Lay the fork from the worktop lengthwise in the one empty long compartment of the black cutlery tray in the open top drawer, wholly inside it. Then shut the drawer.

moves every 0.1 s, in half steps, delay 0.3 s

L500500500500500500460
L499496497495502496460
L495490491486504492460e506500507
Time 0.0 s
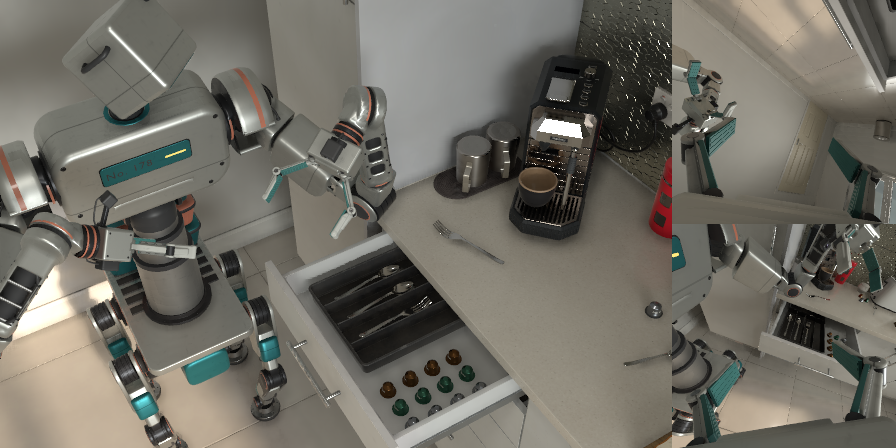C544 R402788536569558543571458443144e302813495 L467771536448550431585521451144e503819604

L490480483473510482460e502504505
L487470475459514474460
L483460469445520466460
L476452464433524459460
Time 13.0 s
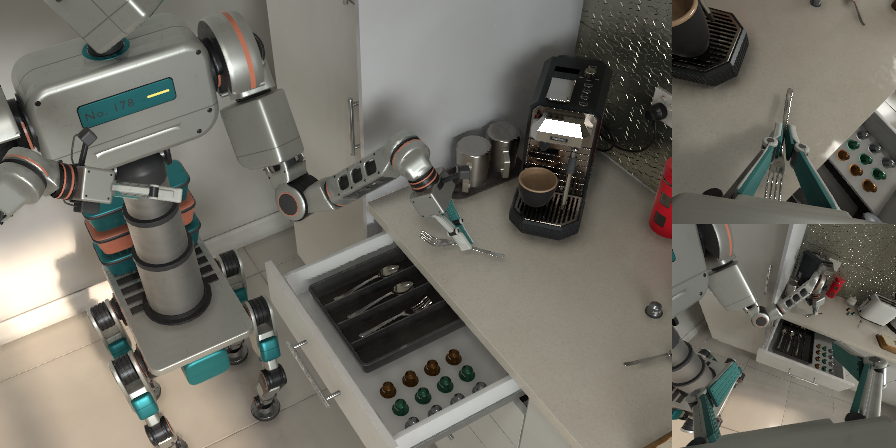C544 R402752537569558543571458443144e287761498 L554826570550585482467500406006e460823609

L399506420500454500500e449480452
L399512420499452502500e457474453
L403522426499448502500e463472454
L413534435500446500500
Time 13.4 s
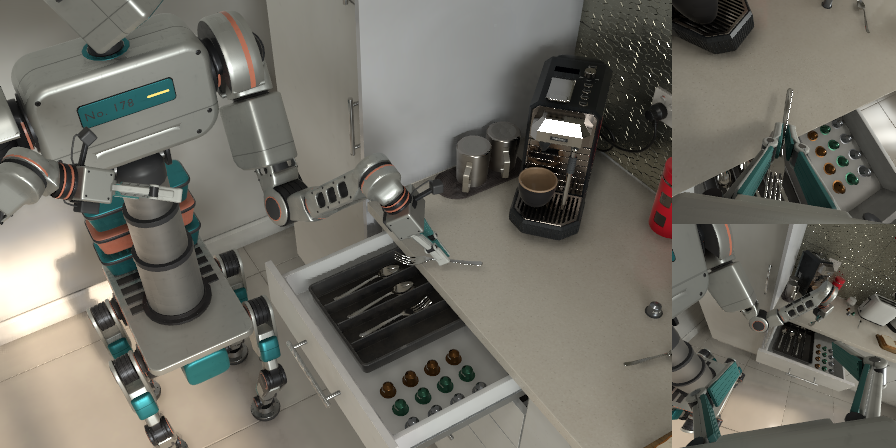C544 R402752537569558543571458443144e287761498 L538824556553585496492500400006e453821602

L430544449500448500500
L448548463500454500500
L466540479499462502500
L479532489499472502500
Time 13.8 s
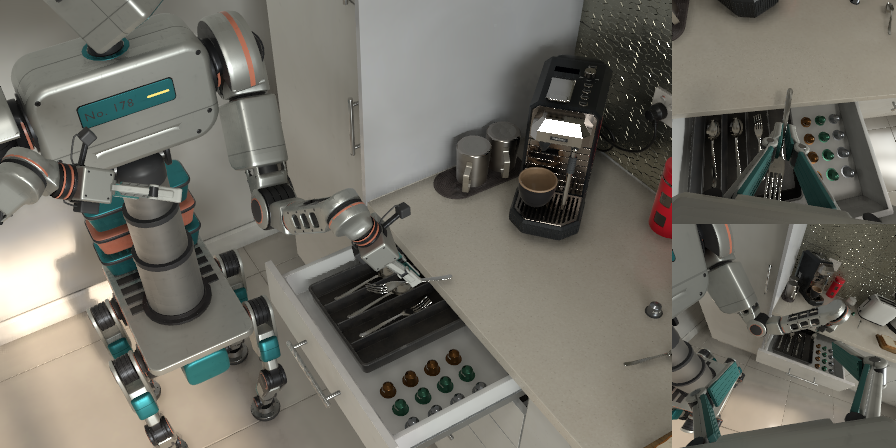C544 R402752537569558543571458443144e287761498 L522827544552585512522500403006e446816595

L489518495
hold
L498504499
hold
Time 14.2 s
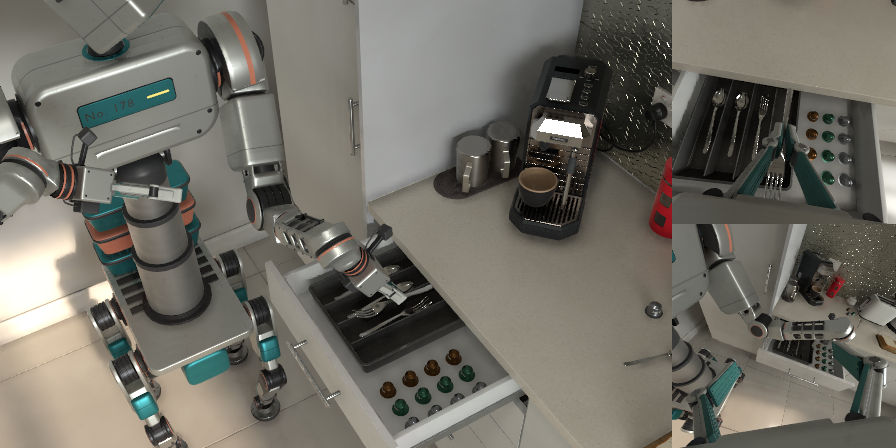C544 R402752536569558543570458443144e287761498 L514834539547585524545500411006e445812590

hold
hold
L503512499
L505528498
L509548499
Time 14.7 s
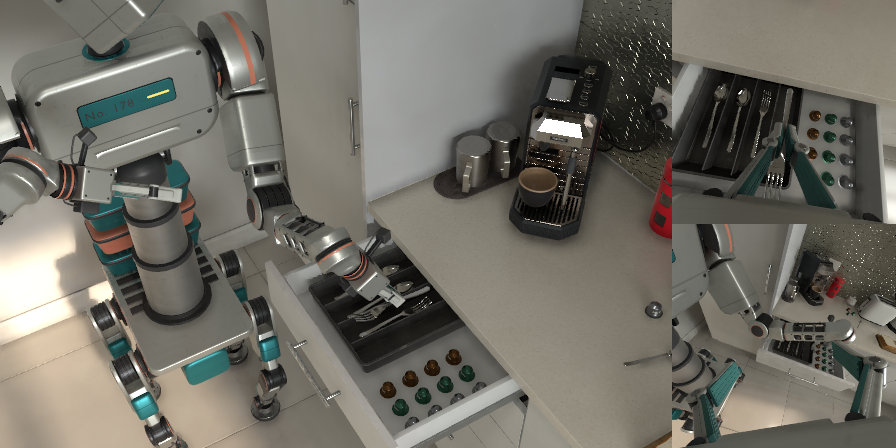C544 R402752536569558543570458443144e287761498 L514835539546585525548500412006e445812590

L513564499
L519580502498502499500
L524588506
L525588508
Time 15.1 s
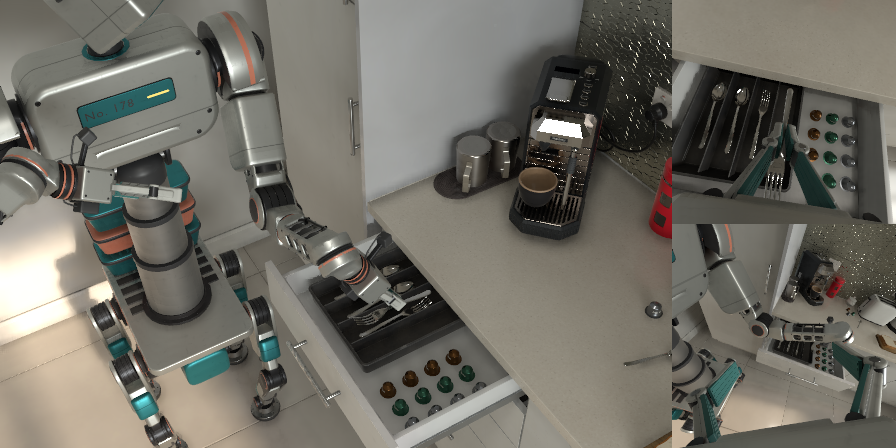C544 R402752537569558543570458443144e287761498 L515839539546585526548501412006e447813592

L522580509
L517568507
L508558506
L506550502
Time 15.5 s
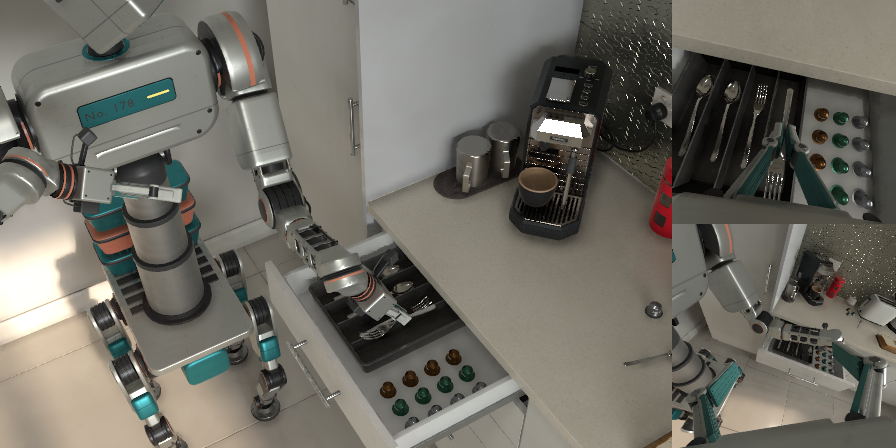C544 R402752537569558543570458443144e287761498 L518853539547585526547501412006e451817596

L504546502e504504510
L502538501e505502509
L502532501e504504506
L500520500
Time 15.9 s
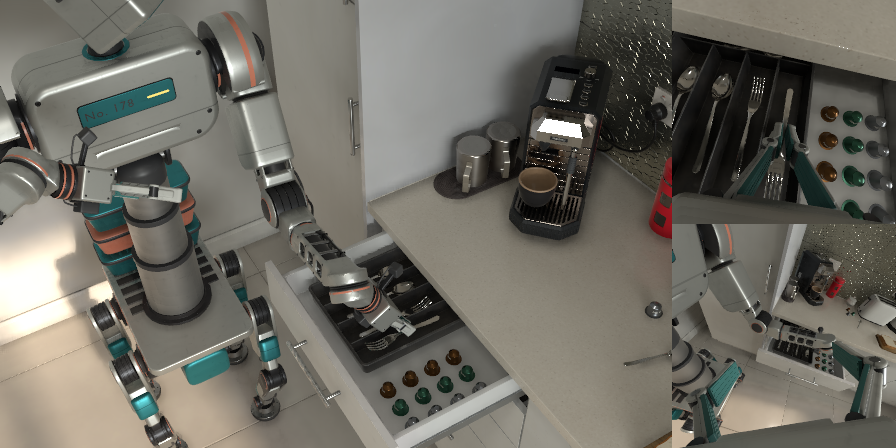C544 R402752537569558543570458443144e287761498 L520864540547585525547500412006e452818599

hold
hold
hold
L500500500500500500515
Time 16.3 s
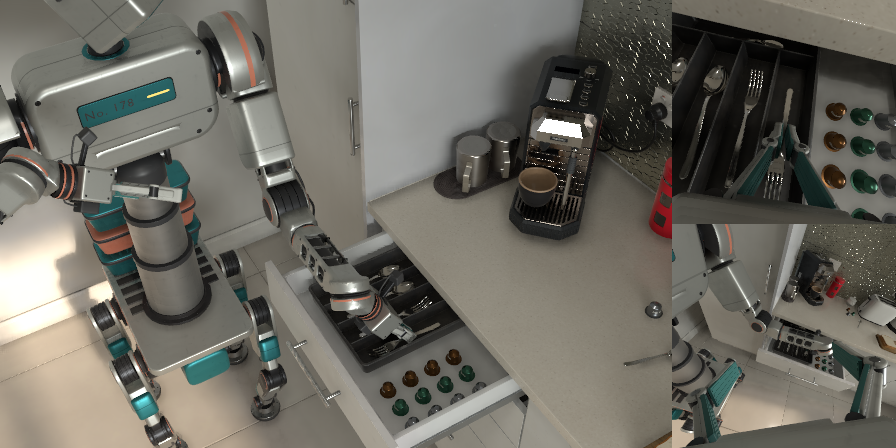C544 R402752537569558543570458443144e287761498 L521870541547585525547500412006e453819600

hold
hold
hold
hold
hold
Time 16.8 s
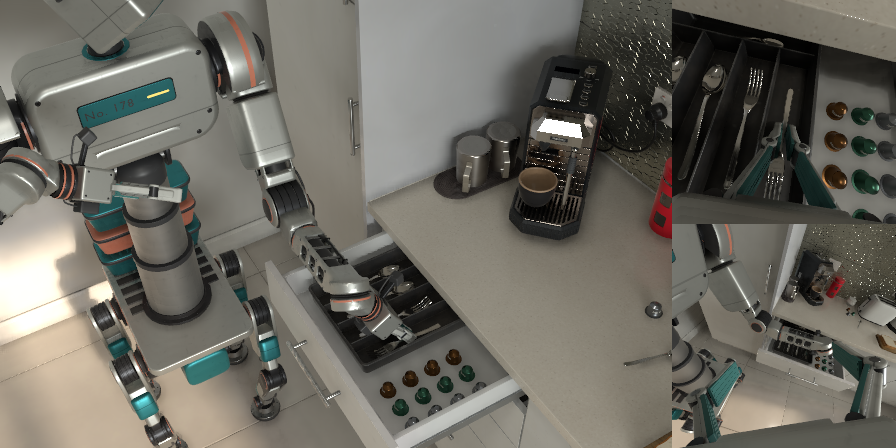C544 R402752536569558543570458443144e287761498 L521870541547585525547500412016e453819600

Le511498505
Le529498514
Le545498521
Le555496523
Le558492522
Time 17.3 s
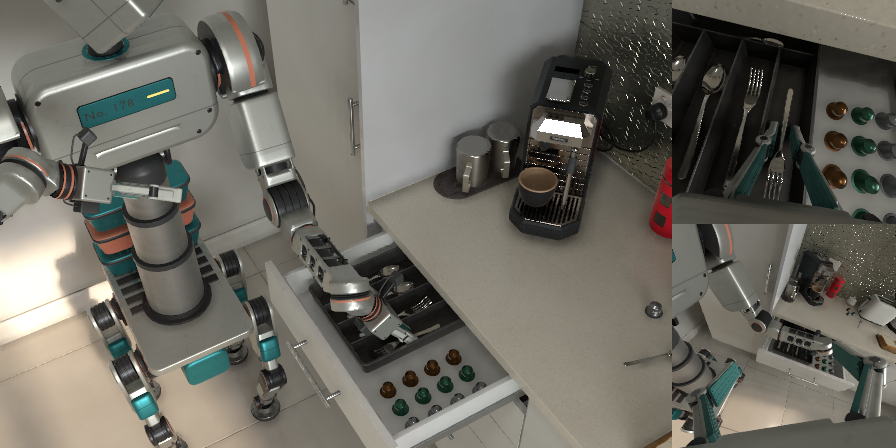C544 R402752537569558543570458443144e287761498 L521870540547585525547500412022e453819600

Le559486521
Le557484520
Le556480517
Le552478516
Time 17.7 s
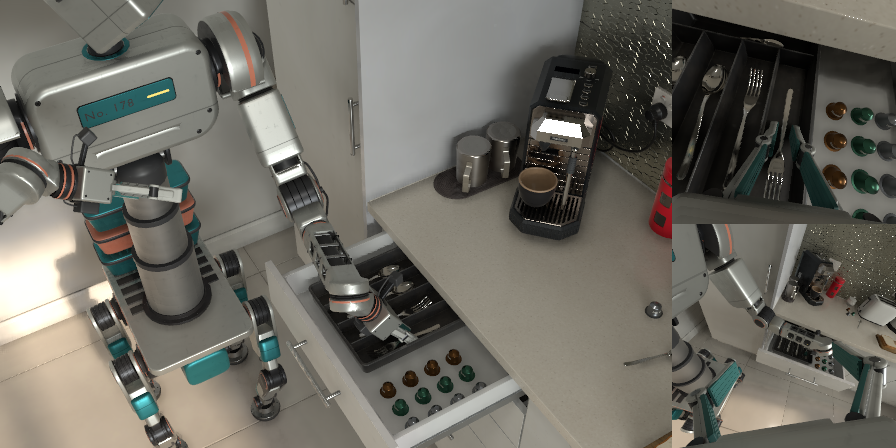C544 R402752536569558543570458443144e287761498 L521870540547584525547500412022e461818603

L500498500e551476513
L496490498e540478508
L489478495
L481456490
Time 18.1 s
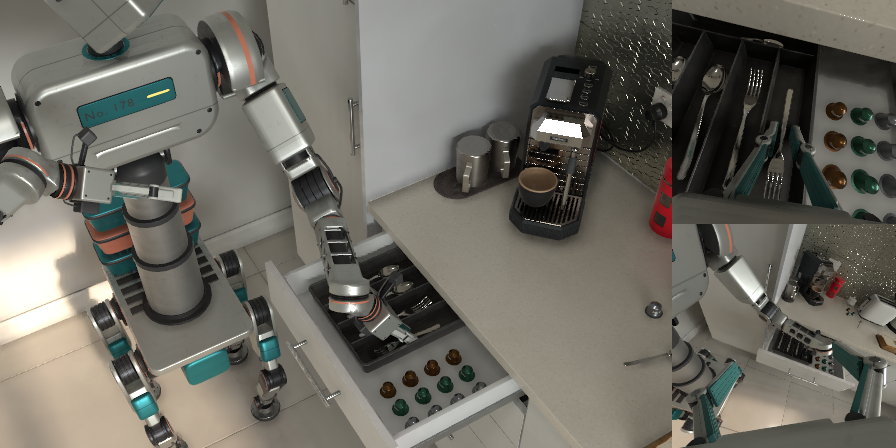C544 R402752537569558543570458443144e287761498 L521870540548584525547500412022e471815606

L471438486
L462422477499502502500
L449414472500504500500e532456481
L438418467502516501500
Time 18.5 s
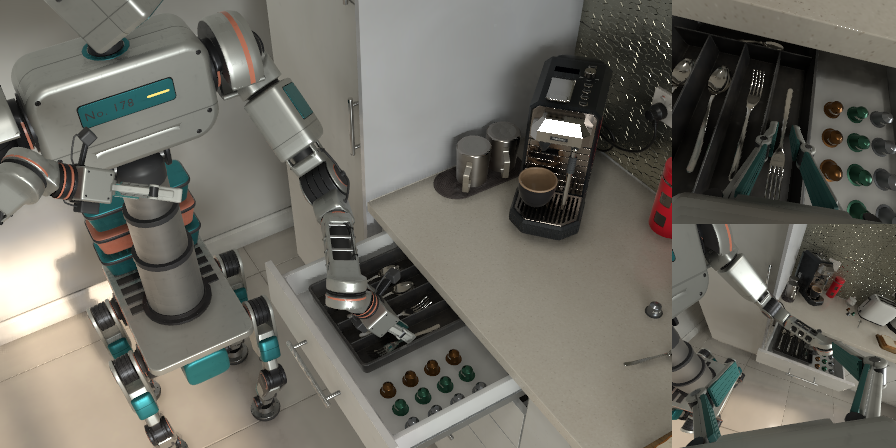C544 R402752536569558543570458443144e287761498 L519866540547585525547500412022e476812607

L432426467502528501500
L425438466502540501500
L420444464502544501500
L411452460502546501500
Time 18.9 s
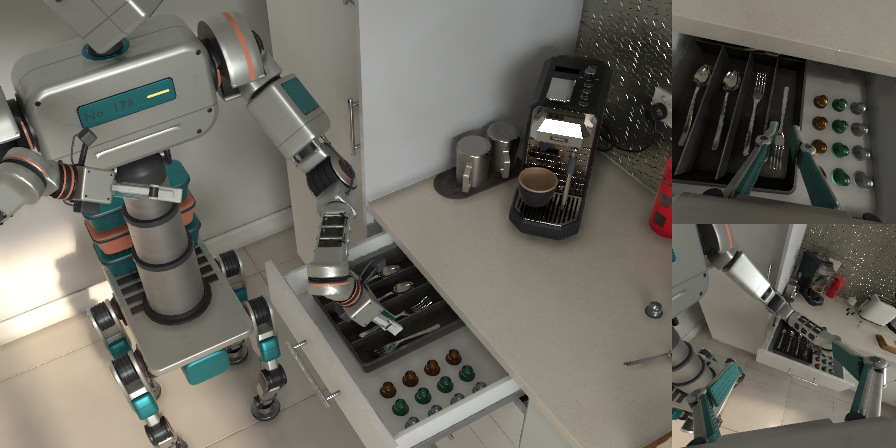C544 R402752536569558543570458443144e287761498 L510852535549585522542499409022e481806605

L402458454502546501500
L396468449502546501500e484486471
L388474446500546500500e471492466
L384484445500544500500e459500463
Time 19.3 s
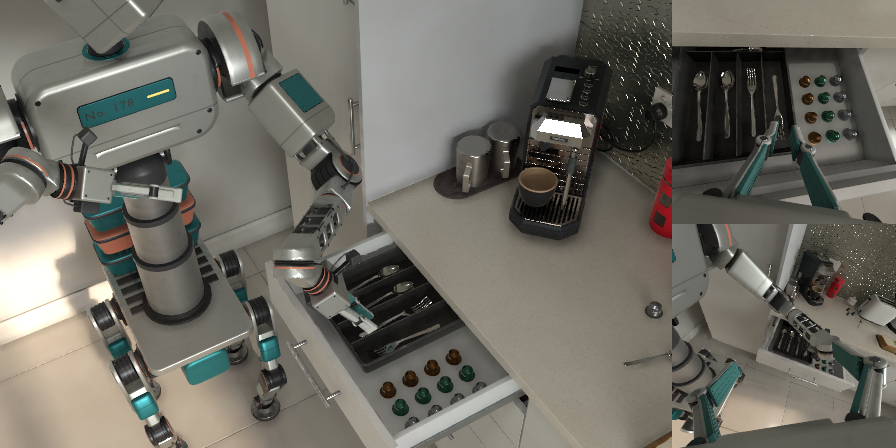C544 R402752537569558543571458443144e287761498 L496842529553584509517500402022e484802603

L382492441499542502500e445510461
L383504442500542500500e435522468
L389518444500542500500e427534478
L403542452500538500500e416554493
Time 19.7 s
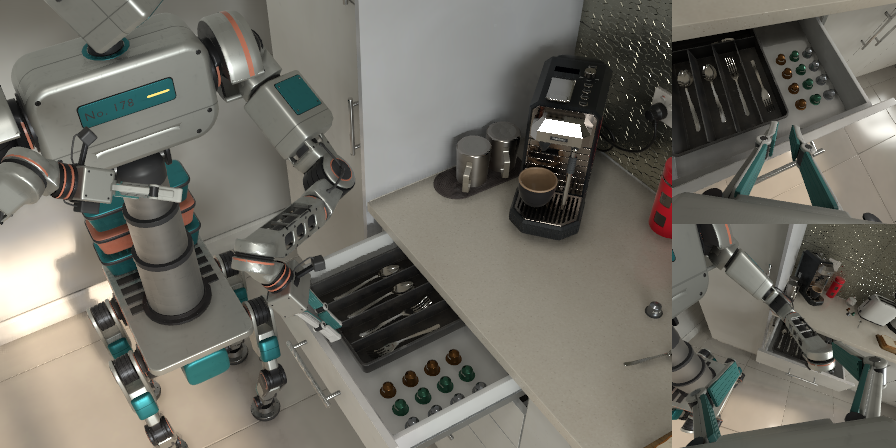C544 R402752537569558543571458443144e287761498 L477838520554584495491500400022e480801598

L419566461499528502500e411566506
L444594474499518502500e415570521
L468612484498508499500e426566532
L487614495e441558536
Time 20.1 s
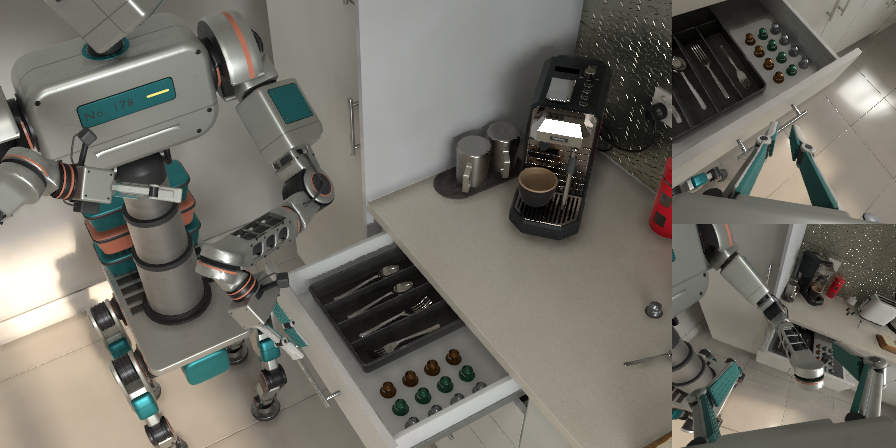C544 R402752537569558543571458443144e287761498 L459842511551584483468501405022e468805594

L497604501
L503582503
L503562503
L504538502
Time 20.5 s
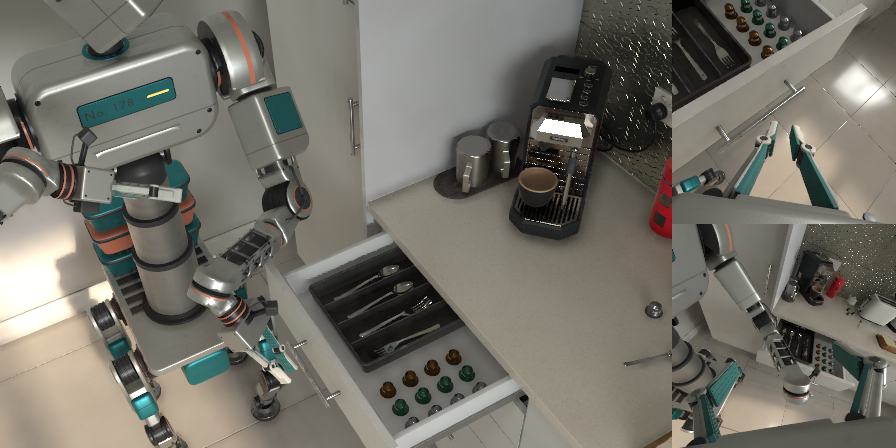C544 R402752537569558543571458443144e287761498 L453860509550584481463501407022e454816597

hold
hold
hold
hold
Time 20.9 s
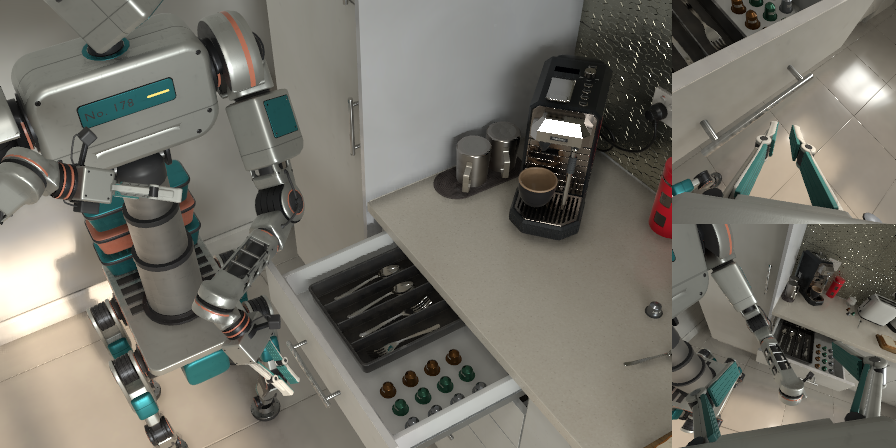C544 R402752537569558543571458443144e287761498 L453870509550584481463500407022e449821601

L510500507500496500500
L519500510500494500500
L529500514501490498500
L533502519501488498500e518496503
L541502522502484496500e522496505
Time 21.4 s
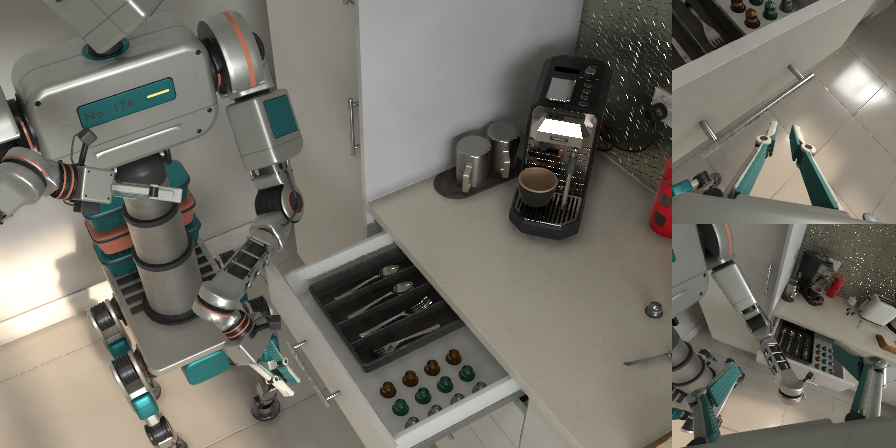C544 R402752537569558543570458443144e287761498 L454870509550584481464500407022e449821601

L547502527502482496500e524496506
L564500534501476494500e527498507
L577500539501472494500e532496511
L587500546501468492500e537494511
